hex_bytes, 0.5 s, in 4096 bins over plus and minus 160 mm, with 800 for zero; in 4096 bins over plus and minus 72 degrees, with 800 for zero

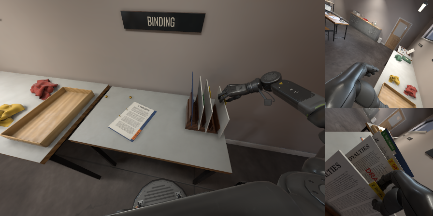R 380 466 482, -12 95 30, -99 -15 8, 21, tips 15 29 124, 24 65 125, 6 64 125, -10 40 66, -21 39 59. L -502 70 82, -42 47 78, 86 -6 50, 96, tips 15 12 123, 21 -106 124, 4 -106 125, -13 -107 122, -28 -104 102. Base. Head -10 48. Camera 1463, 0 74 67, 100 0 0

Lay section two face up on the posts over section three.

8137F8826800800800C8C800800800800800800800800800800800800800800800800800800800800800000800800800800800800800800800800800800800800800800800800800800
